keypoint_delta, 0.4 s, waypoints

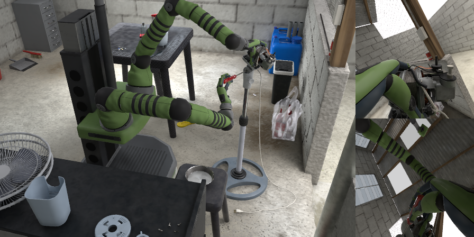R 255 864 1620, 44 -24 86, -51 -86 2, 17, tips 9 29 147, 22 58 143, 5 64 144. L 419 774 1700, 38 88 29, -64 47 -60, 84, tips 15 8 143, 24 -96 143, 6 -86 143. Camera 1712, -2 56 83, 100 3 0

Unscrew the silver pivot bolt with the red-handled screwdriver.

R510475493485526507493566517t504531495i497482491m501484492 L499500499511492508489507490t504469502i498514501m499518495
